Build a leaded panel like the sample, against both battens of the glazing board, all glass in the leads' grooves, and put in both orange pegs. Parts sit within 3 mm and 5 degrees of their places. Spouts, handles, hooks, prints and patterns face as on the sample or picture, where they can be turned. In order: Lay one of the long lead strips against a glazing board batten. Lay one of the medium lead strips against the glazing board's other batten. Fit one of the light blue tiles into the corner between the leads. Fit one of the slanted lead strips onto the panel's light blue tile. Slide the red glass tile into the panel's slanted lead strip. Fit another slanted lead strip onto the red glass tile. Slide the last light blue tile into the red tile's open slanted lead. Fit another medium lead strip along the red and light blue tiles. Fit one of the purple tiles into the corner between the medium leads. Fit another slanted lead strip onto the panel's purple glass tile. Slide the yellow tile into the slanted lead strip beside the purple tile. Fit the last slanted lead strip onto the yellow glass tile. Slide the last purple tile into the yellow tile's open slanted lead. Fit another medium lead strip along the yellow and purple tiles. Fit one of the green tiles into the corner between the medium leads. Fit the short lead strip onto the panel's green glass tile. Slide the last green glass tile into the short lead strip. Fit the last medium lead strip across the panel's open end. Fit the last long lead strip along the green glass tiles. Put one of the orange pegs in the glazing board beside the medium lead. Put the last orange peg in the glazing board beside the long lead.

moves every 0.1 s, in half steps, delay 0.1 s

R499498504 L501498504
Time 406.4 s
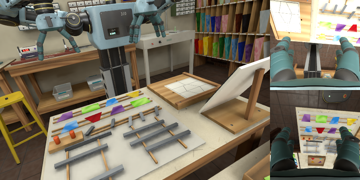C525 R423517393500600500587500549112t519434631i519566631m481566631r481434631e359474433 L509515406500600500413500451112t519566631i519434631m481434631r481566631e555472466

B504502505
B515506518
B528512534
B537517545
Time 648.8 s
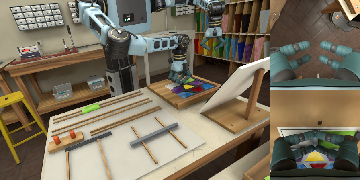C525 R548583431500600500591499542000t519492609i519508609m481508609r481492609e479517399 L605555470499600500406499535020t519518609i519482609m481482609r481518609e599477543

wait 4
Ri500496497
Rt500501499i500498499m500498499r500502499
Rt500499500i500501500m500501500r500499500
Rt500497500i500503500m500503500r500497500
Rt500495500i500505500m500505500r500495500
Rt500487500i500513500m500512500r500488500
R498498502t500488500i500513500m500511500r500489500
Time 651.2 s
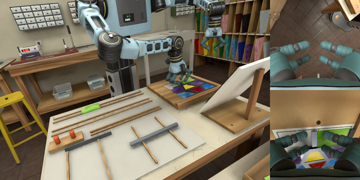C525 R549583431517598508589481541028t519478609i519522609m481522609r481478609e471519396 L605555470499600500406499535020t519518609i519482609m481482609r481518609e599477543

R522498511504498493500
R522498513
R520500510500500498500
R513500507
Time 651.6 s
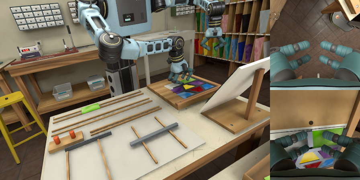C525 R552583433521597510588477541028t519478609i519522609m481522609r481478609e471520396 L605555470499600500406499535020t519518609i519482609m481482609r481518609e599477543

hold
R496496499
R485496495
R481490492
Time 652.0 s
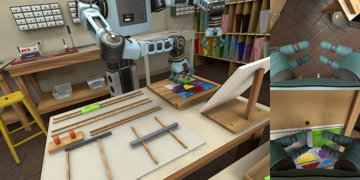C525 R553583433521597510588477541029t519477609i519522609m481522609r481478609e473520397 L605555470499600500406500535020t519518609i519482609m481482609r481518609e599477543

R481482494
R487480495
hold
R496492499
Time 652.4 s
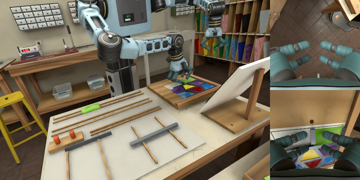C525 R551580432521597510588477541029t519478609i519522609m481522609r481478609e470519395 L605555470499600500406499535020t519518609i519482609m481482609r481518609e599477543

hold
hold
hold
R490486498500506500500t500495503i500505503m500505503r500495503
R481474494500514502500t500488509i500513509m500513509r500487509
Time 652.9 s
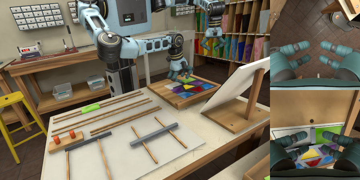C525 R551580432521597510588477541029t519478609i519522609m481522609r481478609e470519395 L605555470499600500406499535020t519518609i519482609m481482609r481518609e599477543

R450472486501526504500
R418478473501536506500
R381486462503546507500m500504502
R356488454504554509500t500499500e373492460
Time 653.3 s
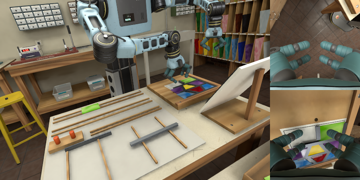C525 R545576430520598508593478530051t519466617i519534617m481533617r481467617e465519393 L605555470499600500406499535020t519518609i519482609m481482609r481518609e599477543

R339490449504560509500e356482465
R331490447504562511500
R329494447504562511500
R327494446503564513500
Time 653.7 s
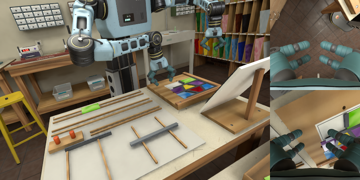C525 R525575424519598504598481504053t519465617i519535618m481535618r481466618e443517387 L605555470499600500406499535020t519518609i519482609m481482609r481518609e599477543

R328498444503564513500
R328500444503564513500
R330502445503564513500
R329504447504564511500
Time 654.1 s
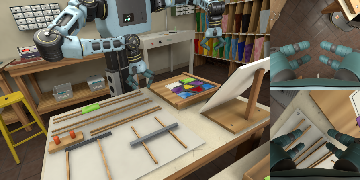C525 R495574414514599500593487466053t519465617i519535618m481535618r481465618e417508388 L605555470499600500406499535020t519518609i519482609m481482609r481518609e599477543

R329506447504564511500
R330508445504564511500
R332510445503562513500
R335510446503560513500
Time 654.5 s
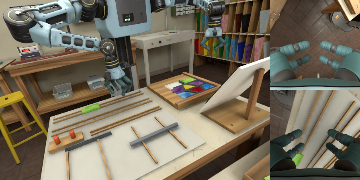C525 R468575405508600499576493435053t519465617i519535618m481535618r481465618e395487396 L605555470499600500406499535020t519518609i519482609m481482609r481518609e599477543

R351510451502556511500e457398561
R370508459502548509500
R400506467501538506500
R429504477501526504500
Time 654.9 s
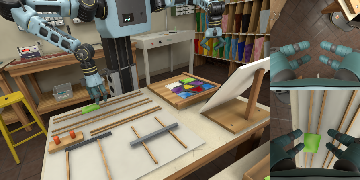C525 R444577397502600500553499415053t519465617i519535618m481535618r481465618e387470406 L605555470499600500406499535020t519518609i519482609m481482609r481518609e599477543

R458502487499516504500
R479502494500508502500
hold
R498500502
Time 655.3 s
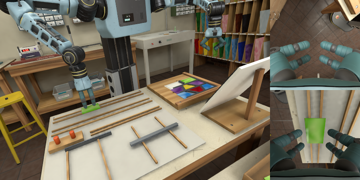C525 R435577395500600500542500409053t519465617i519535618m481535618r481465618e386465409 L605555470500600500406500535020t519518609i519482609m481482609r481518609e599477543

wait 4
R502500502
hold
hold
hold
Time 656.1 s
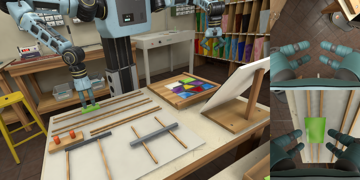C525 R435578394500600500542500409053t519465617i519535618m481535618r481465618e386465409 L605555470500600500406500535020t519518609i519482609m481482609r481518609e599477543

R500508502
R502518502
R502528502
R502532502
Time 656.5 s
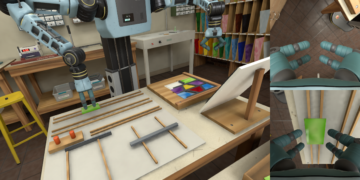C525 R435579395500600500542500409053t519465617i519535618m481535618r481465618e386466408 L605555470500600500406500535020t519518609i519482609m481482609r481518609e599477543

R502534502
R500530502
R500526502
R500518502
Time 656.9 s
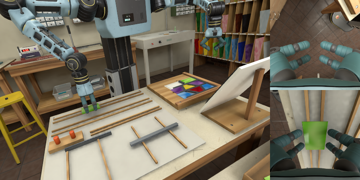C525 R435584395500600500542500409053t519465617i519535618m481535618r481465618e387470405 L605555470500600500406500535020t519518609i519482609m481482609r481518609e599477543

R498512502
hold
hold
hold
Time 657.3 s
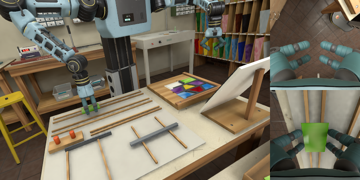C525 R435586395500600500542500409053t519466617i519535618m481535618r481466617e388472404 L605555470500600500406500535020t519518609i519482609m481482609r481518609e599477543

hold
Rt500501500i500498500m500498500r500502500
R498502502t500504499i500494499m500494499r500506499
Ri500493499m500493499r500507499
Ri500493498m500494498r500506498
Rt500503499
hold
Ri500495499
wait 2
R500484502
R503466505
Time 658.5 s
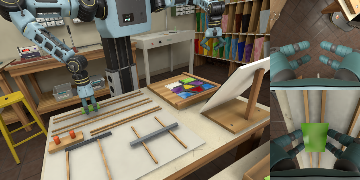C525 R435586395500600500542500409050t519467617i519533617m481533617r481467617e388472404 L605555470500600500406500535020t519518609i519482609m481482609r481518609e599477543

R524446511
R553436521
R595446536
R633462550
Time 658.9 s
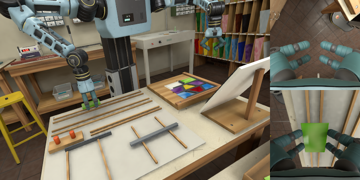C525 R438580396500600500542500409050t519467617i519533617m481533617r481467617e387469406 L605555470500600500406500535020t519518609i519482609m481482609r481518609e599477543

R656478558
R667484563
R670490565e614656423
R672492566
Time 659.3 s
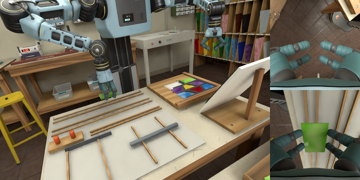C525 R461575404499600500542500409050t519467617i519533617m481533617r481467617e394485397 L605555470500600500406500535020t519518609i519482609m481482609r481518609e599477543

R672496566
R674498566
R674504568
R674508570e690586510
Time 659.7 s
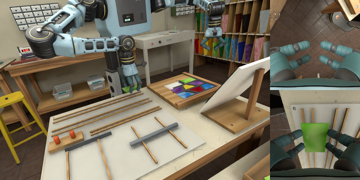C525 R485575412499600500541500409050t519467617i519533617m481533617r481467617e418508388 L605555470500600500406500535020t519518609i519482609m481482609r481518609e599477543

R674510570e687566526
R668512567e678546540
R653514562e658532546
R634512554e633518550
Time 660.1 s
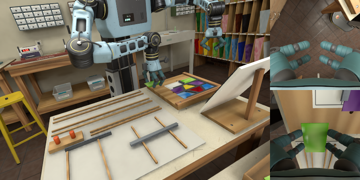C525 R516576423499600500541500409050t519467617i519533617m481533617r481467617e448521390 L605555470500600500406500535020t519518609i519482609m481482609r481518609e599477543

R602510541
R572506529
R540504516
hold
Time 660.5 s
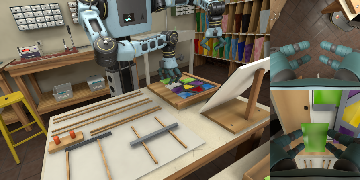C525 R535578430499600499542500409050t519467617i519533617m481533617r481467617e467523397 L605555471499600500406500535020t519518609i519482609m481482609r481518609e599477543

hold
hold
hold
hold
hold
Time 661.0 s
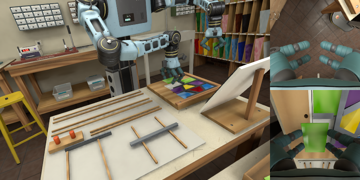C525 R538578431500600500542500409050t519467617i519533617m481533617r481467617e469523398 L605555470499600500406499535020t519518609i519482609m481482609r481518609e599477543

hold
R496500499
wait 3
R498510500
R498520500
R498526500
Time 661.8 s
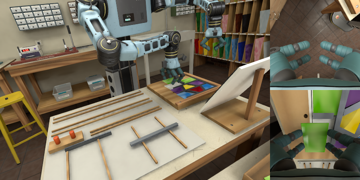C525 R537579431500600500542500409050t519467617i519533617m481533617r481467617e468523398 L605555470499600500406499535020t519518609i519482609m481482609r481518609e599477543

R498526500
hold
hold
R496504501
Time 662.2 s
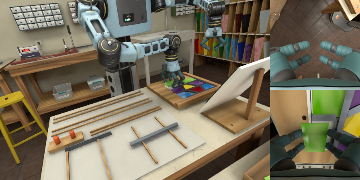C525 R538583431500600500542500409050t519467617i519533617m481533617r481467617e468524399 L605555470499600500406499535020t519518609i519482609m481482609r481518609e599477543

hold
hold
R498500500
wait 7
Ri500496499m500496499r500504499
Rt500501500i500499500m500499500r500501500
Rt500498502i500502502m500502502r500498502
Rt500497502i500503502m500503502r500497502
Rt500497502
hold
